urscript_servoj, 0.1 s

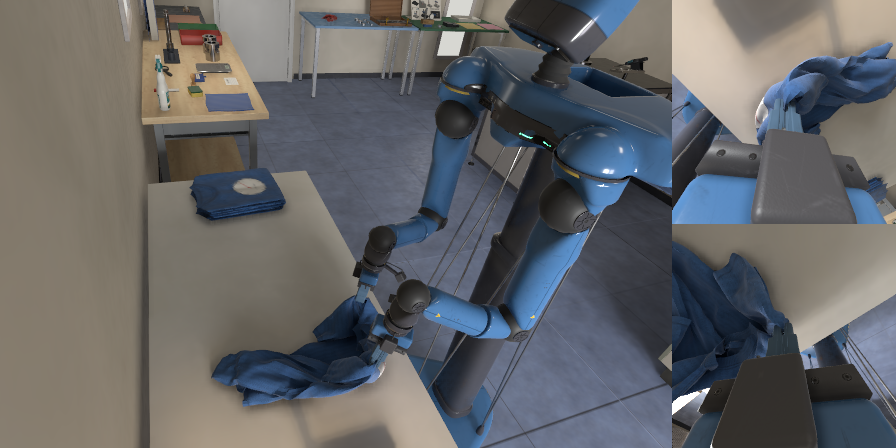R joints -30 -12 122 -4 -103 60, 350 -76 113, 15 1 -99, -51 -86 -8, 2. L joints -8 -8 127 -2 -105 63, 416 174 163, 25 0 -97, 80 -57 21, 4. Torso joints 755. Base. Camera 806 724 1061, -32 -74 -60, -94 32 10
servoj([-0.5279, -0.2011, 2.1327, -0.0706, -1.7987, 1.0513]) # right
rq_move(248) # right
servoj([-0.1451, -0.1309, 2.2179, -0.0327, -1.8382, 1.0997]) # left
rq_move(244) # left
set_torso([0.755])
set_base([0.000, 0.000, 0.0000])

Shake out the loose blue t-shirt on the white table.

servoj([-0.4707, -0.2013, 2.2067, -0.0714, -1.7974, 1.1171]) # right
rq_move(253) # right
servoj([-0.1300, -0.1381, 2.2501, -0.0265, -1.7977, 1.1701]) # left
rq_move(247) # left
set_base([0.000, 0.000, -0.0001])
